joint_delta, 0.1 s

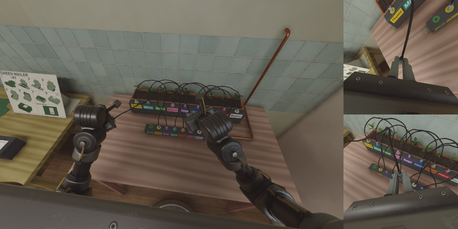R joints 25 8 -47 129 12 -96 2, 505 -29 268, 70 30 -65, 54 -82 21, 12. L joints 7 17 -4 133 13 -108 -56, 477 350 206, 53 17 -83, -63 -57 -52, 11. Torso joints 863. Base. Camera 125 10 733, 62 8 -78, 12 -99 0

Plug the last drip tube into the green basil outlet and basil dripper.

R577509435458453506667489 L500472500518516516576489 B500500500
